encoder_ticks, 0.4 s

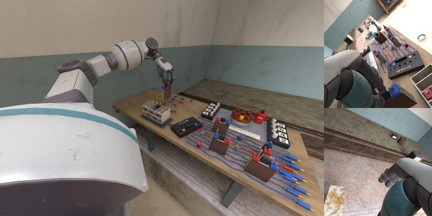R joints 115 39 -44 99 57 -106 42, 805 -214 359, 0 0 -100, 100 -1 0, 119, tips 21 -14 152, 30 130 154, 6 130 155. L joints 108 104 -63 81 130 -86 -81, 481 773 246, 18 4 -98, -51 86 -6, 3, tips 21 -45 153, 34 -69 155, 9 -68 153. Torso joints 343. Base. Head 70 31. Camera 193 85 496, 29 80 -52, 94 -34 0
3352,2496,1543,3174,2702,847,2520,119,21,-14,152,30,130,154,6,130,155,3277,3228,1332,2974,3525,1069,1129,3,21,-45,153,34,-69,155,9,-68,153,343,0,0,2048,2845,2403

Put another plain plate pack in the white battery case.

3353,2496,1543,3173,2702,846,2520,119,21,-14,152,30,130,154,6,130,155,3292,3348,1296,3048,3580,1067,1113,0,24,-70,143,31,-54,149,8,-58,148,342,0,0,2048,2844,2403
